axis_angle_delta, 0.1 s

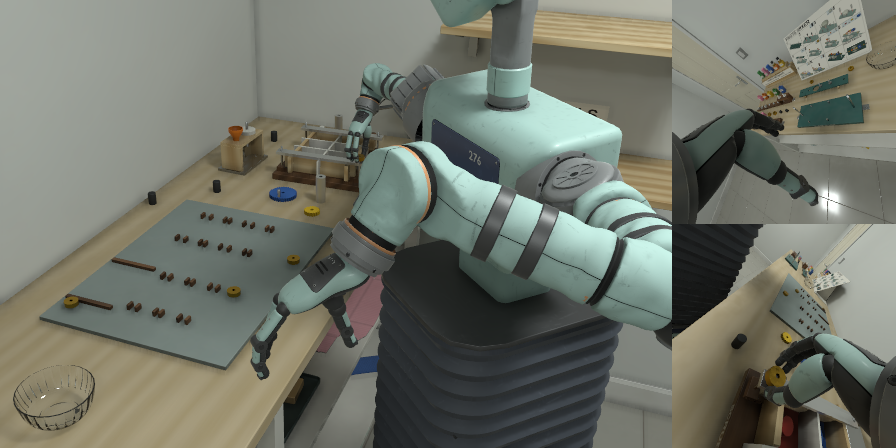R -79 -691 90, 1 5 -100, 86 51 4, 30, tips 13 18 104, 20 61 105, 5 61 106. L 483 315 362, 0 0 -100, -100 0 0, 81, tips 13 10 103, 18 -89 104, 3 -90 105. Base. Camera 705 856 828, -37 -80 -48, -91 41 2

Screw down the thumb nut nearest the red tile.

right position: 0.0 0.0 -0.1; rotation: 0.09 0.03 -1.00 0.5; gripper: 2.4; thumb: 0.0 0.5 0.0; index: 0.0 -0.5 0.0; middle: 0.0 -0.6 0.0
left position: 0.0 0.0 0.0
base: 0.0 0.0 0.0
